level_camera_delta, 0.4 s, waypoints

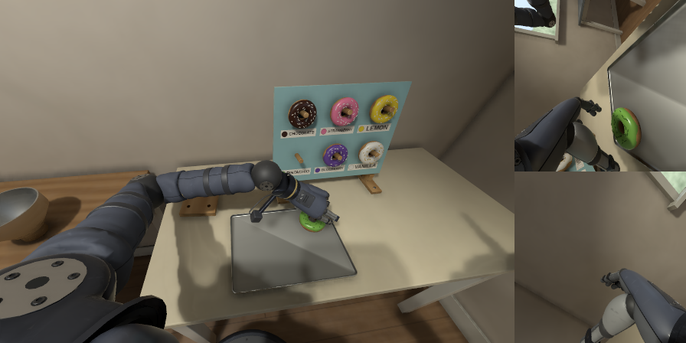R 563 61 128, 39 1 92, 92 3 -39, 96, tips 15 -12 123, 21 106 124, 4 106 125, -13 107 122, -28 104 102. L 175 459 338, 42 76 49, -76 -1 65, 94, tips 15 8 124, 24 -101 125, 7 -101 125, -10 -40 66, -21 -39 60. Head 24 42. Camera 533, 0 67 74, 100 0 0

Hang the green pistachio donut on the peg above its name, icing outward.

R500500500 L500550497499499500499t500500500i500500500m500500500r500500500l500500500 E499500
